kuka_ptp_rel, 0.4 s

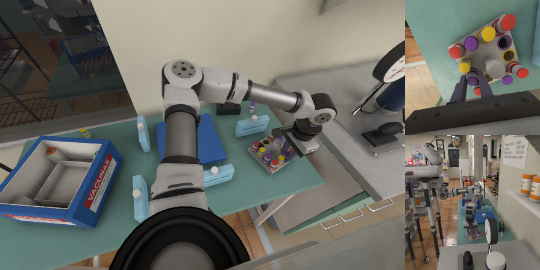R joints 5 99 100 108 84 78 -25, 487 -408 50, 0 0 -100, 100 4 0, 26. Torso joints 612. Base. Head -16 52. Camera 242 -20 597, 59 -17 -79, -27 -96 0

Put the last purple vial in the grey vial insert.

PTP_REL {A1 -0.11, A2 0.45, A3 -0.58, A4 0.06, A5 -0.59, A6 0.40, A7 0.08}
GRIP(31.3)
